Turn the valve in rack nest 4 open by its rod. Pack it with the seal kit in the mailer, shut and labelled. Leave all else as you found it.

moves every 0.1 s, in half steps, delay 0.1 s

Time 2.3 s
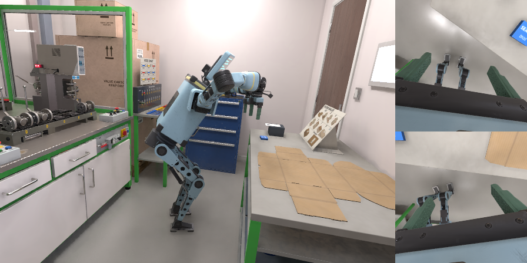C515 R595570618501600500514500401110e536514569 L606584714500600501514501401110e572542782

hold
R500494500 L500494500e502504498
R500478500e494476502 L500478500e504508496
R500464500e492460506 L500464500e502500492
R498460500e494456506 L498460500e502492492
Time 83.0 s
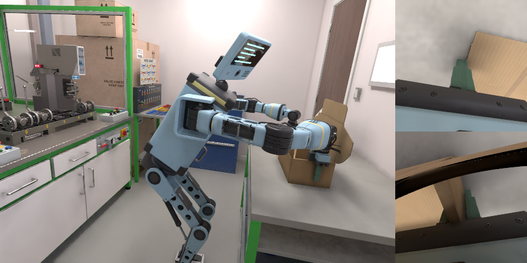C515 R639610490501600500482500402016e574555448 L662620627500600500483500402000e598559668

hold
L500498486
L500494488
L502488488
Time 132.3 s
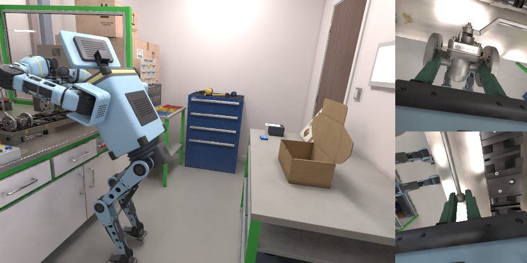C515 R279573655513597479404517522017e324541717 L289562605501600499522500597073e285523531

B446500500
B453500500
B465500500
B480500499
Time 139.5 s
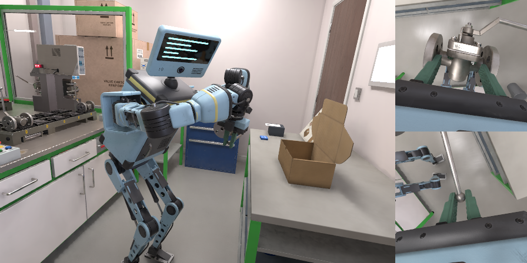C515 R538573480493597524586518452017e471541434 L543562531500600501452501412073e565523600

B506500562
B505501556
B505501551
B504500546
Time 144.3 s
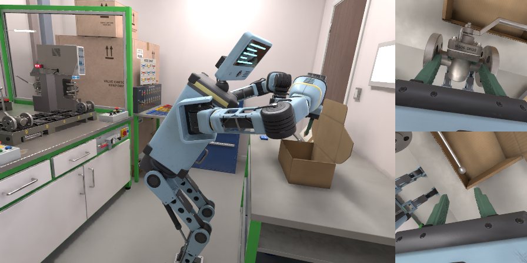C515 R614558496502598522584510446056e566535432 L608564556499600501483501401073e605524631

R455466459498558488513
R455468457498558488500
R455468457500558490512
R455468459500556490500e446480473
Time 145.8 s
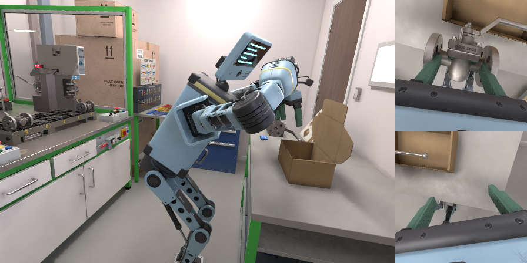C515 R596545479531595506519500402100e541528417 L608564556499600501483501401073e605524631

hold
hold
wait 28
L510486494498500498500
L524486486498500496500
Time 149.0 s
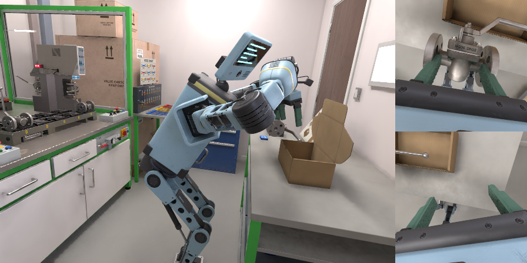C515 R596545479531595506519500402100e541527417 L608564556499600501483501401073e605524631

L542488475498500494500
L555490467498500494500
L567492465498500494500
L569494469496500494500
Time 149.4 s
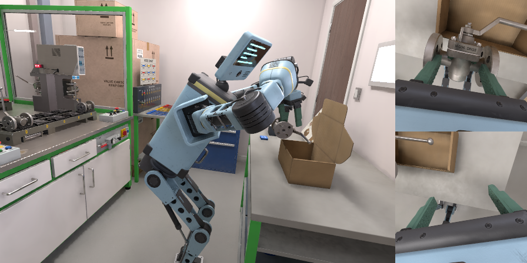C515 R596545479530595506519500402100e541527417 L619565550502600500483501402073e606525626

L568496475496500494500e501496470
L562502481
L550510487
L536520491500500500500
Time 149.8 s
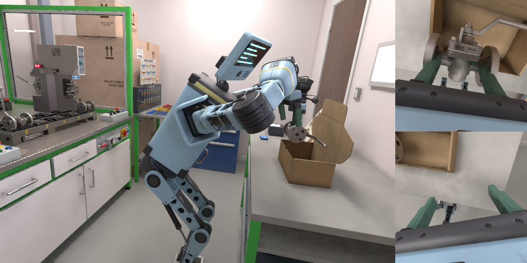C515 R596545479530595506519500402100e542528417 L633568545505600499482500402073e608527619

R496500500 L520532496500500502500
L508538498500500504500
L502544500500500506500
L500546500500500506500
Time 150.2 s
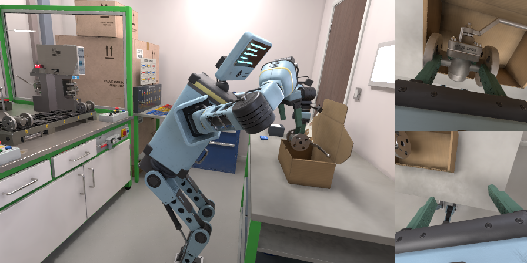C515 R596545479530595506519500402100e541528417 L638579545502600500482500402073e609533616

L500548500500500506500
L500544500500500508500e504520494
L498538500502500508500
L498530498
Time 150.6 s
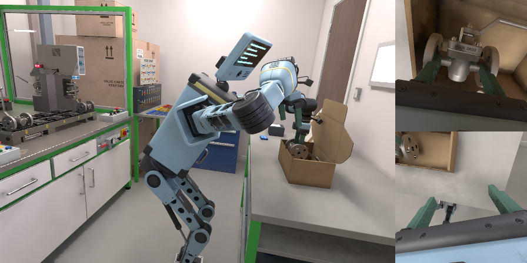C515 R596546479530595506519500402100e541528417 L638593545496600501482500402073e611540616

L498520498500500502500
L498514500
L498508500
L498504500
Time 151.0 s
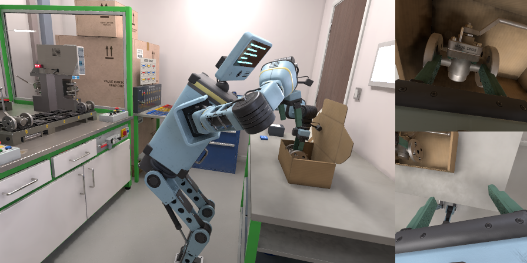C515 R596545479530595506519500402100e541528417 L638601544494600501482500402073e611545615

L498504500
L498504500
L498502500
L498502500
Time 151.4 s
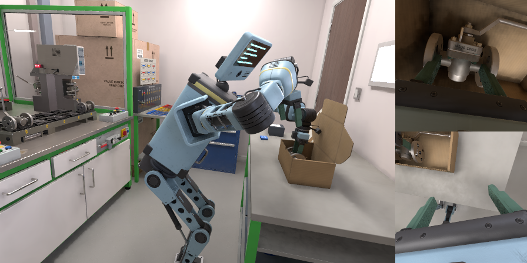C515 R596545479531595506519500402100e541528417 L638604544494600501482500402073e611547615

L498504500
hold
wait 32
L498504500500500500490
L498504500500500500490
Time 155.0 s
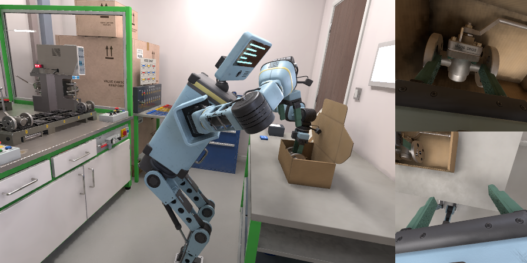C515 R596545479531595506519500402100e541528417 L638604544494600501482500402073e611547615

L498504500500500500490
L500502500500500500493
hold
hold
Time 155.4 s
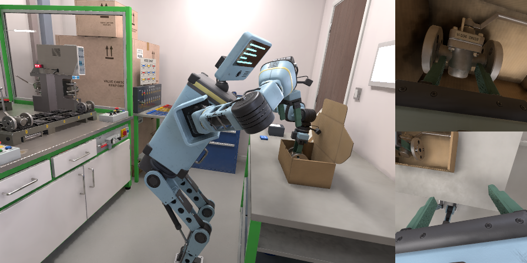C515 R596545479531595506519500402100e541528417 L638604544494600501482500402056e611547615

hold
L500496500
L500490500
L500478502
L498464502498500498500
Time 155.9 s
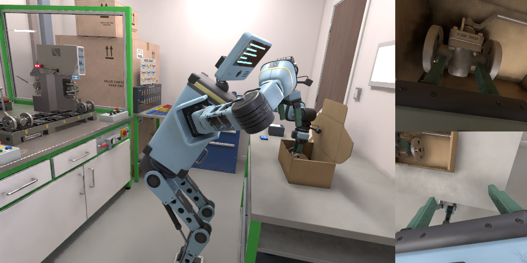C515 R596545479531595506519500402100e541528417 L638603544494600501482500402056e611547615

L496446506498500492500e496466518
L494434512498498486500e494452526
R500500500 L494432528498498484500
L497440548498500486511
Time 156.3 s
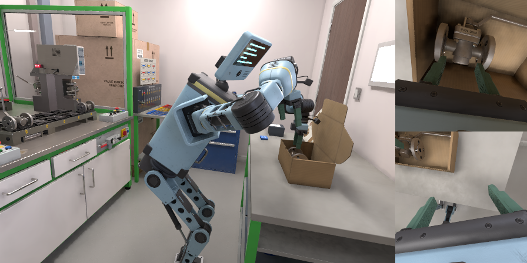C515 R596545479531595506519500402100e541527417 L637591546501600500483500401056e610540618

L507456570498500490500
L514472586498498496525
L516482594
L516486598502498502515e477494574
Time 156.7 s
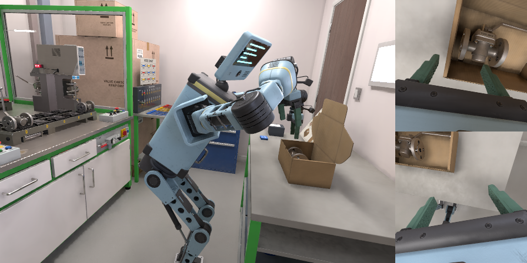C515 R596545479531595506519500402100e541528417 L638582562508600498484499401082e608536633

L512494598502498504500
L506502598
L498514598
L494522600500498502500
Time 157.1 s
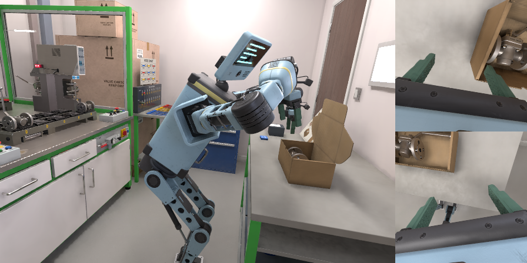C515 R596545479531595506519500402100e541528417 L640581584506600499485500401096e602536650

L490524598e455516575
L490524598502498502500e451512571
L492524596502498502500e451512563
L492526598500498504500
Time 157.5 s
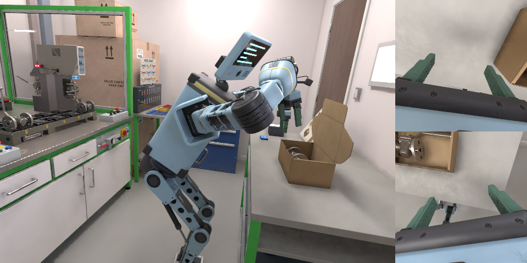C515 R596545479531595506519500402100e541527417 L638587605505600499486500401096e592540666

L490526598
L490526598502498502500
L490526598502498502500
L490524598
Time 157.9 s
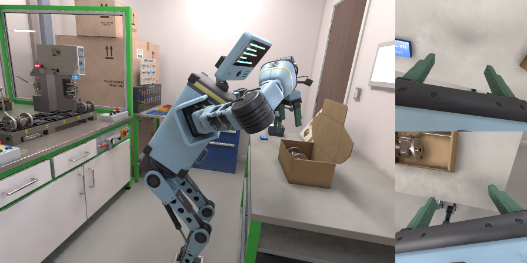C515 R596545479531595506519500402100e541528417 L636592626503600499487500401096e580545679

L490526596500498502500
L492526596
L492524596502498502500
L490524598502498502500
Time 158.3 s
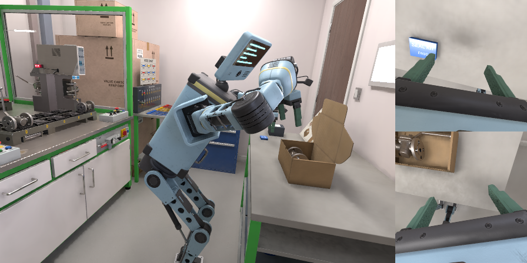C515 R596545479531595506519500402100e541528417 L633598648502600499488499401096e568548687

L490524592500498502500
L491522584500498502500
L493516564
L497510542
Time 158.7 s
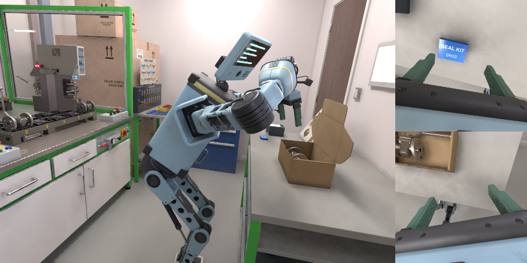C515 R596545479531595506519500402100e541528417 L631603667500600499489499401096e559550692

L498504520
L500502506
hold
hold
L500506498
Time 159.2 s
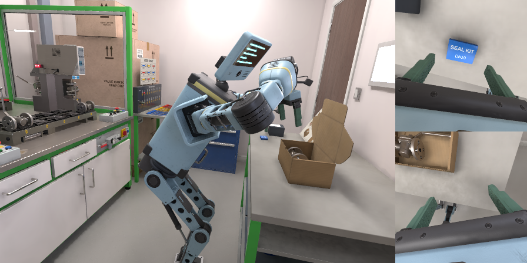C515 R596545479531595506519500402100e541528417 L631604671500600499489499401096e557551693

L500516498
L502526500
L502534500
L502542500
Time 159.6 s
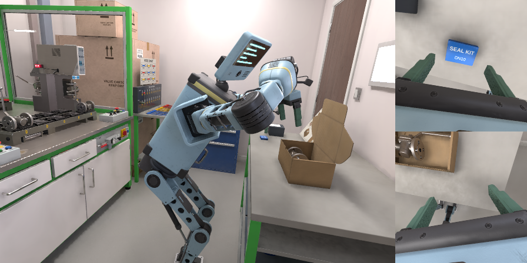C515 R596545479531595506519500402100e541528417 L631607670500600500489500401096e557551692

L500548498
L500544498500502500500
L500536500e508498500
L500524502
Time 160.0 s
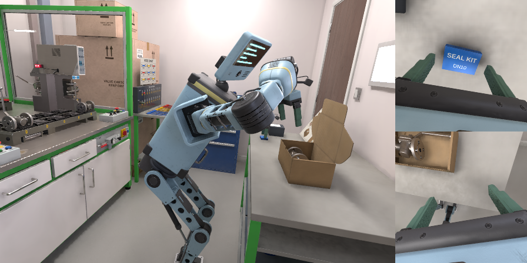C515 R596545479531595506519500402100e541528417 L631616670500600499489499401096e558553692

L502512500
hold
hold
L500500500500500500470
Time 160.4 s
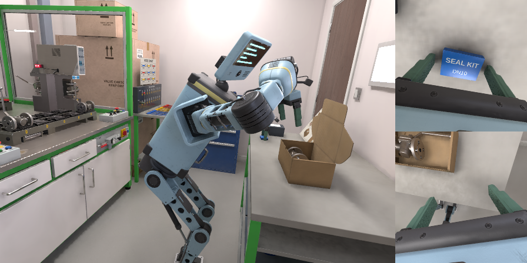C515 R596545479531595506519500402100e541528417 L631620670500600499488499401096e558552692

hold
hold
hold
hold
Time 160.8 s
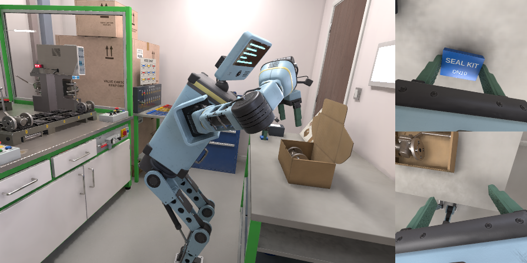C515 R596545479531595506519500402100e541528417 L631620670500600499488499401069e558552692

L500500500500500500496
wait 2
L500496500
L500488500
L500474500
L500456500
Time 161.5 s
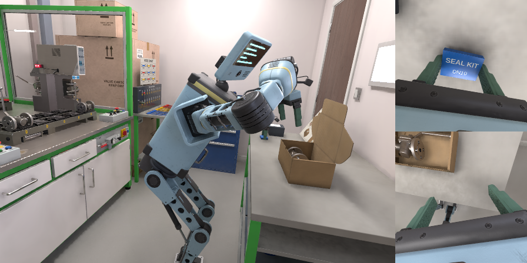C515 R596545479531595506519500402100e541528417 L631619670500600500488499401069e558552692

L500442500
L498446500
L498460500
L500480500
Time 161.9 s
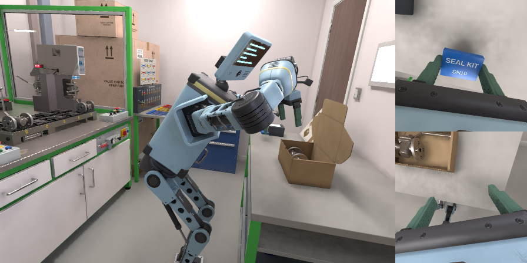C515 R596545479531595506519500402100e541528417 L631608670500600499488500401069e557551692

L500494500
hold
hold
R508496500502496498500 L502496486
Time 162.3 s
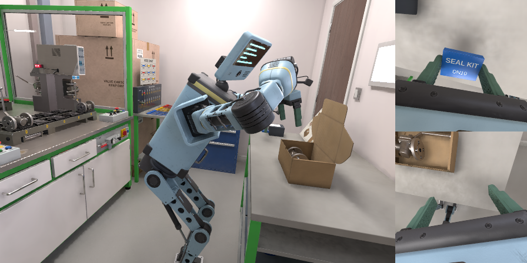C515 R596545479531595506519500402100e541528417 L631606670500600500488500401069e557550692

R520490500502490496495 L503490468
R534484499504480492500 L507484442
R546480501506472490489 L509478422500502498500
R554476501508468488500 L508474408
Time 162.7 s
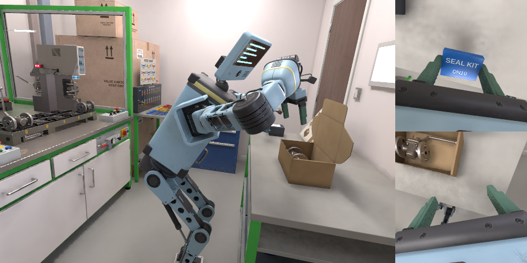C515 R601543479533594511529501404090e542528418 L632603661500600500488500401069e560550691

R556474503508466486493 L510472402500502498500e548486477
R556472503508466486500 L510472402e550482473
R556472503508466486493 L510472400498502498500
R558472501508466486500 L510474400498502498500
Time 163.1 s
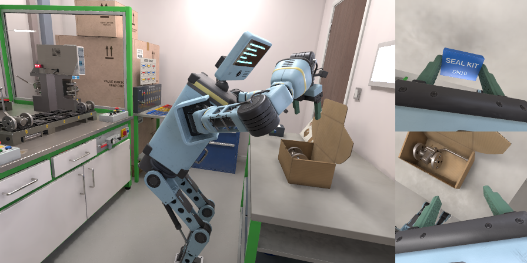C515 R613537480537589526553503415076e546530419 L634597640502600500487500401069e570547686

R556472501508466486493 L508472402
R556472503506466486500 L508472402500502498500
R554472503506466486493e530496521 L510472402500504498500e555478449
R556474505508466486500e530494523 L510472402498504498500e553476443
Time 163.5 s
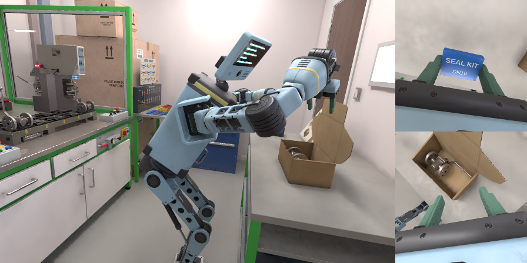C515 R625531480537584540573500432062e553531423 L637591618504600500485500401069e582545677

R556478505508466486497 L510472402e551480441
R556482509508466486500 L510472400498502498500e551478433
R556488513508466486500 L510474402500502498500
R558490513508466486500 L508474402500502498500
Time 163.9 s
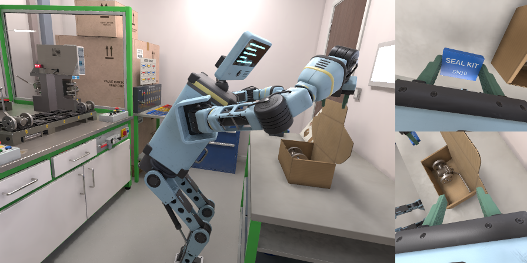C515 R637526482532578554588496453058e560530429 L639585597505600499484500401069e594540664

R558490515506468486500 L506474400
R552490513506470488500 L504480402
R544490511506474488500 L500486400498502498500e531480417
R530494507504482492500 L494492398
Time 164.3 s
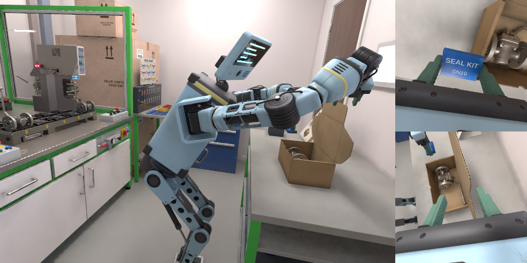C515 R649524485524572565596490476058e571529441 L640580576505600499483500401069e603536647

R518498506502490494500 L490496398500500500500
R508498502 L488498398
L488500396
R500500498500500500500 L488500398500500502500e506492406
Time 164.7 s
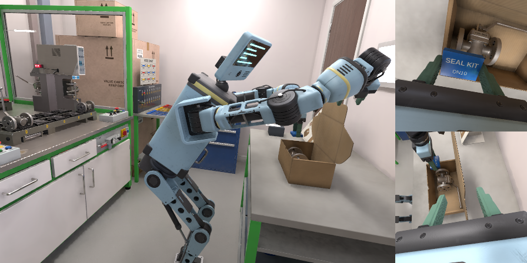C515 R652524486522570568598487482058e575527447 L639580553505600499483500402069e608534628

L488500396
L488500398
L488502400
L492508404500500500500
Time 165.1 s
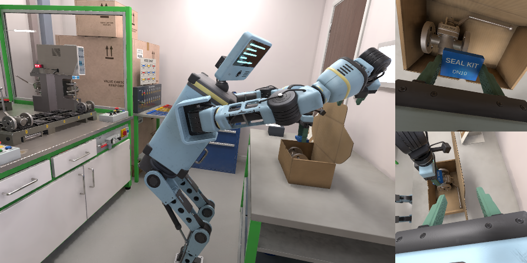C515 R652524486522570568598487483058e575527448 L636580531504600499483500401069e609533606

L496518410500500502500
L501538428e481520420
L505556448498500502500e485526442
L507572470498500504500
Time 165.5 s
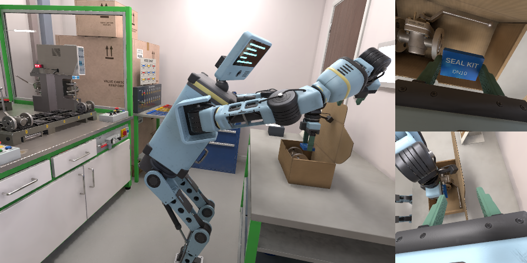C515 R652524486522570568598487482058e575527447 L636585513502600500483500401069e605536586

L506584484500500506500
L504586494502500508500
L498586498502500510500
L498576502502500508500
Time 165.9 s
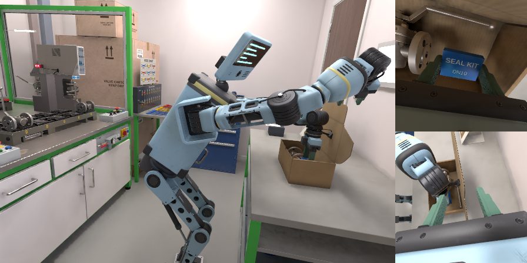C515 R652524486522570568598487482058e575527448 L637603510496600501483500401069e603546579

L498562500500500506500
L500546500
L500534500
L500522500e500504496
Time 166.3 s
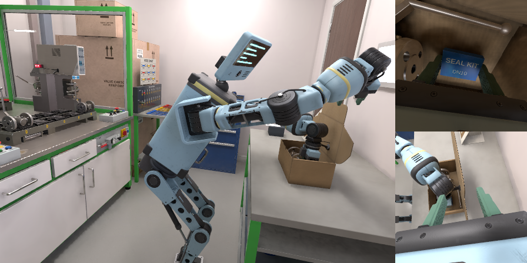C515 R652524486522570568598487482058e575527447 L636616510493600501483499401069e602555577

L500516500
L500508500
L498506500500500500512
hold
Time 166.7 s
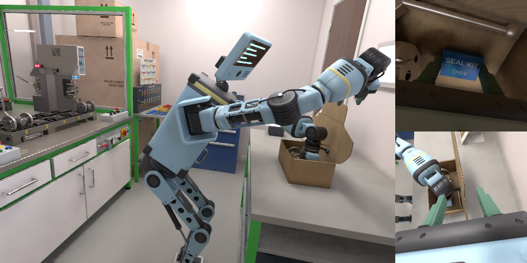C515 R652524486522570568598487482058e575527447 L636619510493600501483499401069e602556577

hold
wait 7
R502500500
R504500500
hold
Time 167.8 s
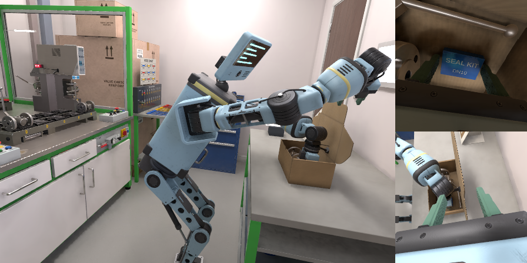C515 R653524486522570568598487482058e575527448 L636619510493600501483500401081e602556577

hold
hold
R502508508 L500490500
R506518518 L500478500
R508530528 L500458502500500498500
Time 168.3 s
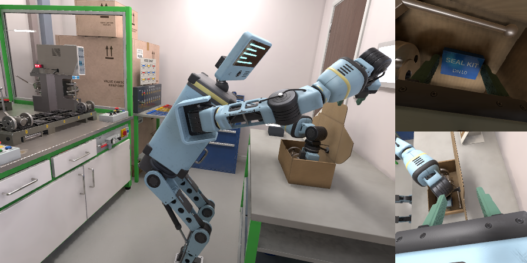C515 R653524487522570568598487482058e576527448 L636618510493600501483500401081e602556577

R511538536 L498440504500500496500
R513538538 L494420504500500494500
R511534534 L490408506498500492500
R506524524 L490404514498500490500e511438532
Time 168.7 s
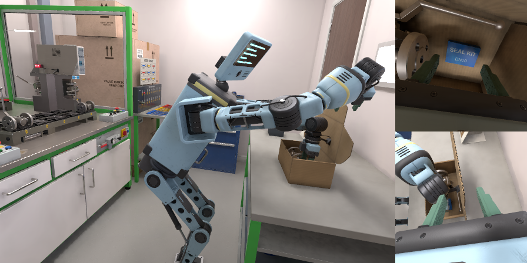C515 R655532494522570568598487482058e577532448 L635606511496600501483500401081e604549580

R504516516500500500460 L492408522498500490480e509438540
R502508508500500500460 L493424542500502494500
R502504502500500500460 L495440566500502496460
R502500500500500500460 L501456584498506496460
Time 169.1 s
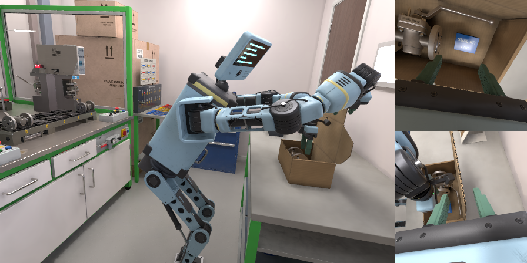C515 R656536497522570568598487482040e578535448 L633586516503600499482500402064e606537589

L508468592498510496460
L514480596498518494465e508486606
L518490600496522490500
R500498500500500498500 L520494600496524488500
